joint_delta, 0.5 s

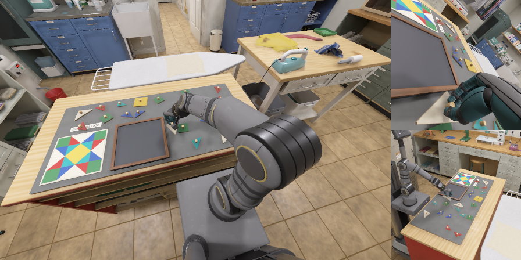R joints -4 -5 11 127 36 26 -51, 422 152 73, 2 1 -100, 79 61 2, 8, tips 13 27 104, 18 48 105, 3 48 105. Torso joints 492. Base. Head -14 54. Camera 10 141 574, 56 -14 -81, -25 -97 0

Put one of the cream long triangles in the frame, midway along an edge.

R435556543447540527406497t500502500i500499500m500499500 B500500500
